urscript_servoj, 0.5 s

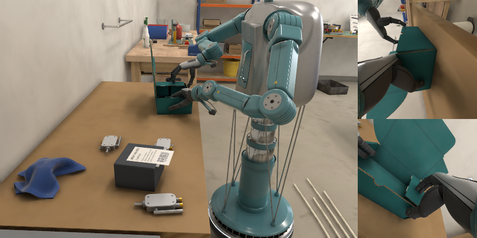R joints 65 35 -95 134 2 -97 93, 409 -87 929, 29 1 -96, 96 5 29, 60, tips 15 9 125, 21 84 125, 4 84 125. L joints 14 46 -45 122 4 -26 -22, 453 131 887, 81 1 -59, -15 97 -19, 6, tips 16 -36 123, 20 -56 123, 4 -58 124. Torso joints 332. Base. Camera 415 1293 1331, 0 -92 -40, -100 -1 2
servoj([1.1316, 0.6053, -1.6597, 2.3468, 0.0355, -1.6946, 1.6169]) # right
rq_move(96) # right
set_thumb([0.015, 0.009, 0.125]) # right
set_index([0.021, 0.084, 0.125]) # right
set_middle([0.004, 0.084, 0.125]) # right
servoj([0.2419, 0.8113, -0.7848, 2.1313, 0.0738, -0.4590, -0.3787]) # left
rq_move(238) # left
set_thumb([0.016, -0.036, 0.123]) # left
set_index([0.020, -0.056, 0.123]) # left
set_middle([0.004, -0.058, 0.124]) # left
set_torso([0.332])
set_base([0.000, 0.000, 0.0000])

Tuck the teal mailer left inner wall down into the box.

servoj([1.1805, 0.6655, -1.5820, 2.3449, 0.2255, -1.6025, 1.5518]) # right
rq_move(64) # right
set_thumb([0.016, 0.001, 0.125]) # right
set_index([0.021, 0.092, 0.125]) # right
set_middle([0.004, 0.091, 0.126]) # right
servoj([0.1968, 0.7837, -0.7590, 2.1123, -0.0009, -0.4289, -0.3918]) # left
rq_move(255) # left
set_thumb([0.019, -0.062, 0.111]) # left
set_index([0.020, -0.042, 0.117]) # left
set_middle([0.004, -0.051, 0.120]) # left
set_torso([0.331])
set_base([0.000, 0.000, 0.0002])
